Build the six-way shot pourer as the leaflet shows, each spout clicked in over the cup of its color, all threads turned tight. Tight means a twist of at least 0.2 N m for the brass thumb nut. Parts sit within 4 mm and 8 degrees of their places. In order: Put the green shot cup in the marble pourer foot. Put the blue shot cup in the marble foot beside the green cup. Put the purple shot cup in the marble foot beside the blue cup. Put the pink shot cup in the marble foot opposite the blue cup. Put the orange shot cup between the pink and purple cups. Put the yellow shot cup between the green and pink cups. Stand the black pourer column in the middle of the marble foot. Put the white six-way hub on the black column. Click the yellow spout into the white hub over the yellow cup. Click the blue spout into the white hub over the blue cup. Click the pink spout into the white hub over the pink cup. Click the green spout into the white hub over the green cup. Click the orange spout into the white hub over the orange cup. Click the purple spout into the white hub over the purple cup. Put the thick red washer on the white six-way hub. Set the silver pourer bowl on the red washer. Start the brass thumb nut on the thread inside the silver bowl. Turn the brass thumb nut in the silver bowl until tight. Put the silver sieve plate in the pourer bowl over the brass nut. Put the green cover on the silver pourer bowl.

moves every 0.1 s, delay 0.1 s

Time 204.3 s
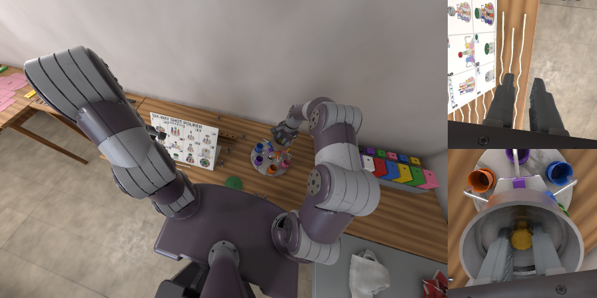C561 R579681354501600500464500593026e567576304 L422655329501600500463500407022e445542294

R497500499500557501500
R498500499500557501500
R498500499500557501500
R498500500501557501500
R498500500501557501500
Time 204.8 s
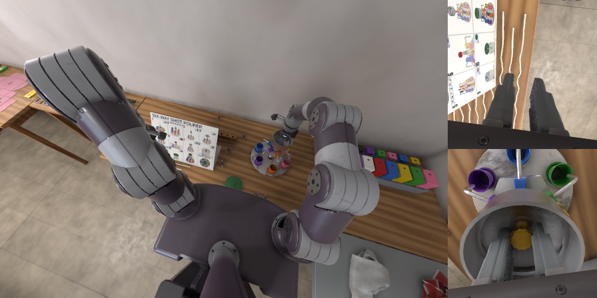C561 R579681354500600499562500579026e567576304 L422655329501600500463500407022e445542294

R498500500500557501500
R498500500500553500500
R499500500501534500500
hold
hold
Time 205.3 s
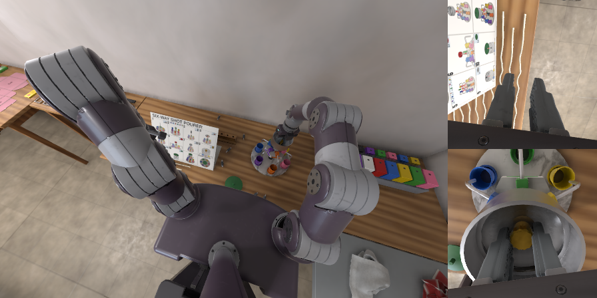C561 R579681354500600500600500500026e567576304 L422655329501600500463500407022e446542295

R499500500500500500500
hold
hold
R499500500500499500510
R499500499500495500500
R500500499500475500500
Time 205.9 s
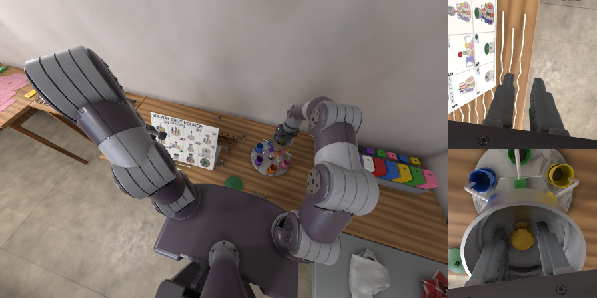C561 R579681354500600499600500499036e567576304 L422655329501600500463500407022e446542295

R501499498501453500500
R501499498501442500500
R500499498500439500500
R500499499500439500500
R500499499500439500500
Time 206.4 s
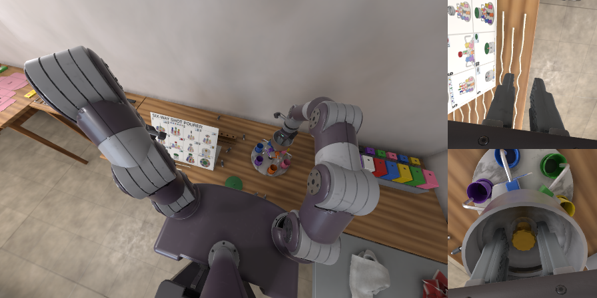C561 R579681353500600500564500577036e567576304 L422655329501600500463500407022e446542294

R501500499500438500500
R501499499500439500500
R501499499500439500500
R500499499500439500500
R500499499500439500500
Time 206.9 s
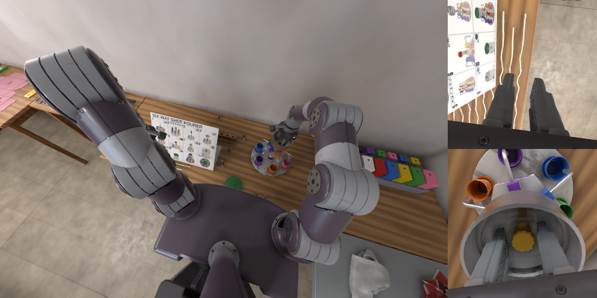C561 R579681353500600500460500592036e567576304 L422655329501600500463500407022e446542294

R500499499500439500500
R500500499500439500500
R500500499500439500500
R501499499500439500500
R501499498500440500500
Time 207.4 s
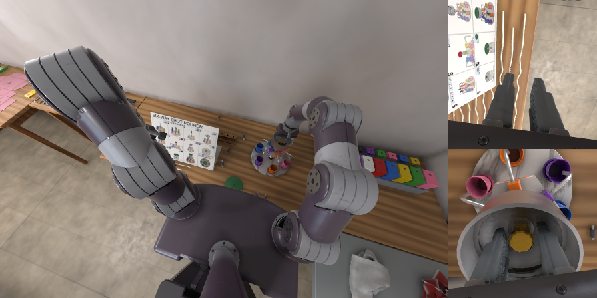C561 R579681353500600500400500504036e567576304 L422655329501600500463500407022e446542294

R501499498500440500500
R500499499501439500500
R500499499501439500500
R500500499500439500500
R501499499500438499500
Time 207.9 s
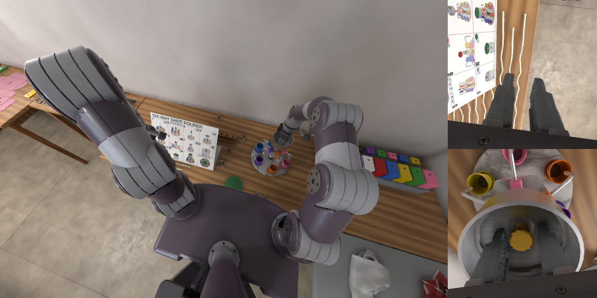C561 R579681353500600500450500413036e567575304 L422655329501600500463500407022e446542294

R501499499501438500500
R500499498501438500500
R500500498500440500500e499503498 Le500499500
R500499499500439499500
R501499499501444500464
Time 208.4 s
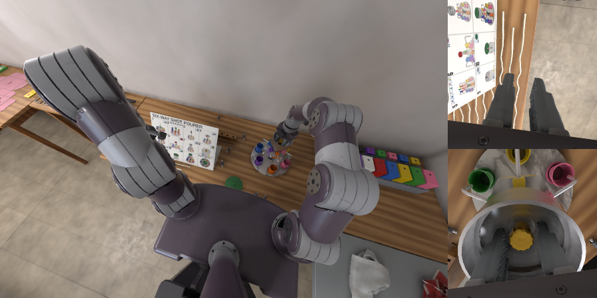C561 R579681353500600499556500417036e567576304 L422655329501600500463500407022e446542294

R500499499500464500500
R500499499500486500500
hold
R500499499500504500500
R500499499500525500500
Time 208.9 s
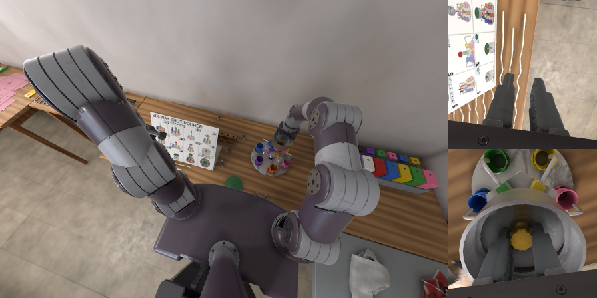C561 R579681353500600499586500448026e567576304 L422655329501600500463500407022e446541294

R500499499500547500500
R500499499500559500500
R500499499500560500500
R501499499500561500500
R501499498500561500500
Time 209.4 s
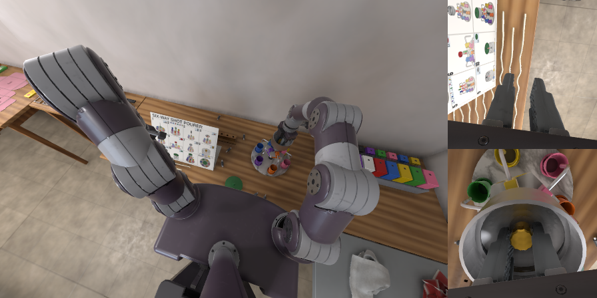C561 R579681353500600500514500401026e567576304 L422655329501600500463500407022e446541294

R501499498500561500500
R501499498500561500500
R501499498500561500500
R500499497500561500500
R500499497500561500500
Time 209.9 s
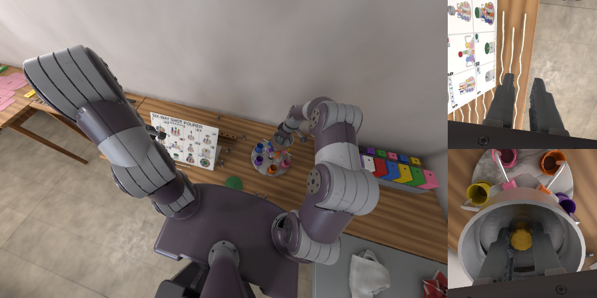C561 R579681353500600500417500444026e567576304 L422655329501600500463500407022e446541294

R500499497500560501500
R500499497500561501500
R500499497500561500500
R499499497500561501500
R499499497500561501500
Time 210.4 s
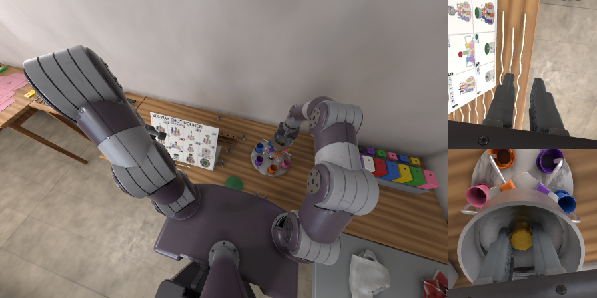C561 R579681353500600500413500549026e567576304 L422655328501600500463500407022e446541294

R499499497500561501500
R499499497500561501500
R499499497500562501500
R499499498500561501500
R498499498500561501500
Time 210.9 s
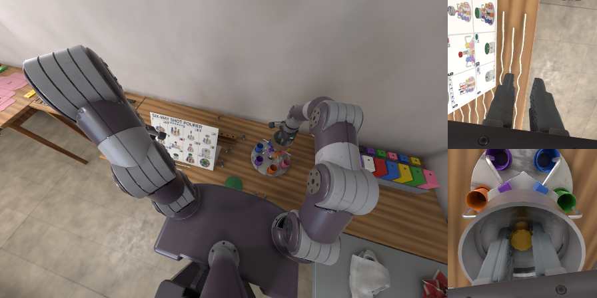C561 R579681353500600500504500600026e567575304 L422655328501600500463500407022e445541294

R499499498500561501500
R499499498500560501500
R499499499500561500500
R499499499500561500500
R499499499500557501500e499504498 Le500499501
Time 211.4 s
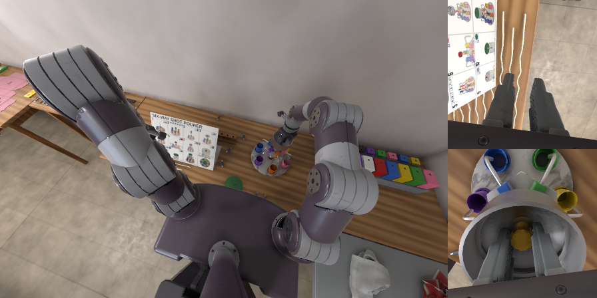C561 R579681353500600500591500541026e567575304 L422655329501600500463500407022e446541294

R499499499500537501500
R499499499500515500500
hold
hold
R500499499500499500510
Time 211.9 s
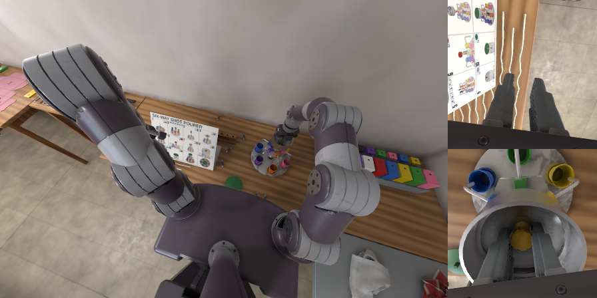C561 R579681353500600500600500498026e567576304 L422655329501600500463500407022e445541295

hold
hold
hold
R501500499500496501500
R501500499500476500500
